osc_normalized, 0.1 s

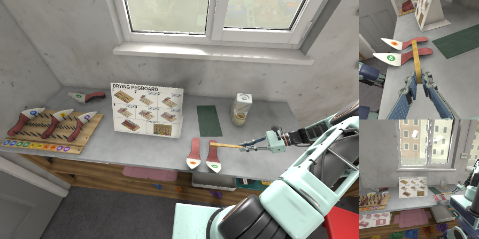R 436 -155 67, 3 83 -55, 100 -3 0, 13. Base. Head 6 49. Camera -2 143 756, 66 7 -75, 10 -99 0

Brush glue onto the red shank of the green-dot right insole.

[0.015, 0.006, -0.022, -0.009, 0.013, 0.007, 0.87, 0.000, 0.000, 0.000, 0.000, 0.000]
